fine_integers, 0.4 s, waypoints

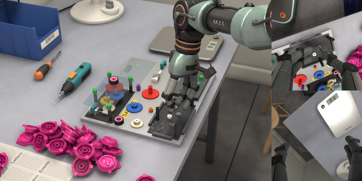R 622 -18 216, 0 0 -100, 0 100 0, 126, tips 0 -75 146, 12 74 147, -12 74 147. L 245 392 73, -4 20 -98, -21 96 20, 22, tips 0 22 146, 12 -18 146, -12 -18 146. Base. Camera -415 923 735, 69 -43 -59, -55 -83 -4
62151,-1847,21608,-12,-31387,33,12610,0,-7489,14559,1151,7362,14674,-1152,7362,14674,24503,39203,7343,3285,-30889,-3131,2214,0,2160,14629,1152,-1754,14634,-1151,-1774,14618,0,0,0

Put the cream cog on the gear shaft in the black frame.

62145,-1765,21636,-9,-31400,27,12610,0,-7487,14560,1152,7360,14675,-1151,7360,14675,28233,44696,9314,3288,-31143,-1205,2108,0,1932,14574,1151,-1818,14633,-1151,-1852,14617,10,2,0
